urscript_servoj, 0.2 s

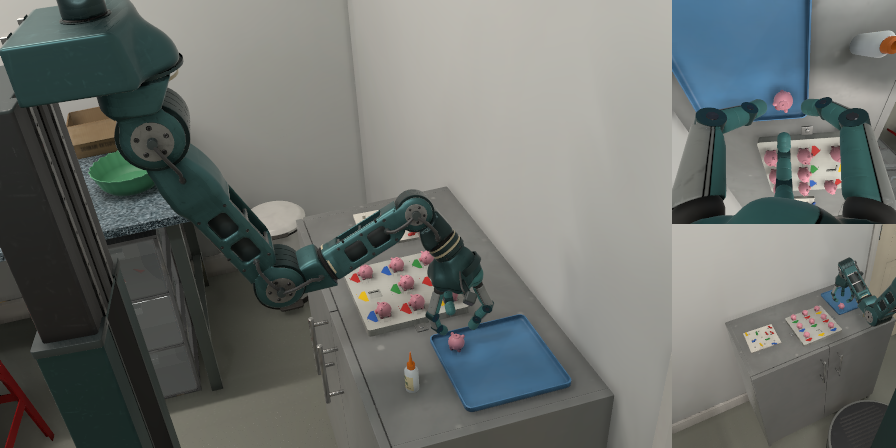R joints -2 18 97 -20 -81 -150, 532 -21 77, 0 0 -100, -86 51 0, 47, tips 0 -32 152, 28 16 152, -28 16 153. Torso joints 706. Base. Camera 251 -992 943, 7 84 -53, 98 -15 -11
servoj([-0.0368, 0.3216, 1.6907, -0.3569, -1.4124, -2.6258])
rq_move(173)
set_thumb([0.000, -0.032, 0.152])
set_index([0.028, 0.016, 0.152])
set_middle([-0.028, 0.016, 0.153])
set_torso([0.706])
set_base([0.000, 0.000, 0.0000])

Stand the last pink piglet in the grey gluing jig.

servoj([-0.0358, 0.3175, 1.6815, -0.3569, -1.3987, -2.6187])
set_middle([-0.028, 0.016, 0.152])
set_base([0.000, 0.000, 0.0001])
